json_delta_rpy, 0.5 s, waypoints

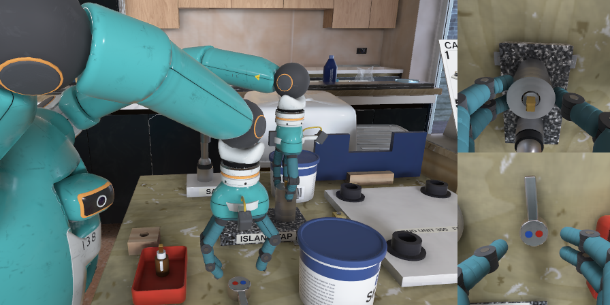R 429 -195 1047, 0 0 -100, -100 -1 0, 55, tips 0 -36 146, 12 36 147, -12 36 147. L 560 8 1085, 0 0 -100, -2 -100 0, 37, tips 0 26 144, 12 -28 146, -12 -28 146. Base. Camera 357 -698 1395, 10 95 -30, 99 -11 0

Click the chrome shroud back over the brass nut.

{"right": {"position": {"x": 0.0, "y": 0.0, "z": -18.0}, "grip": 0.37, "thumb": {"thumb_x": 0.0, "thumb_y": 3.6, "thumb_z": 0.0}, "index": {"index_x": 0.0, "index_y": -3.6, "index_z": 0.0}, "middle": {"middle_x": 0.0, "middle_y": -3.6, "middle_z": 0.0}}, "left": {"position": {"x": 0.0, "y": 0.0, "z": 1.9}, "rotation": {"roll": -0.5, "pitch": -0.2, "yaw": 0.1}, "grip": 0.27, "thumb": {"thumb_x": 0.0, "thumb_y": 1.5, "thumb_z": 0.3}, "index": {"index_x": 0.0, "index_y": -0.8, "index_z": 0.1}, "middle": {"middle_x": 0.0, "middle_y": -0.8, "middle_z": 0.1}}}
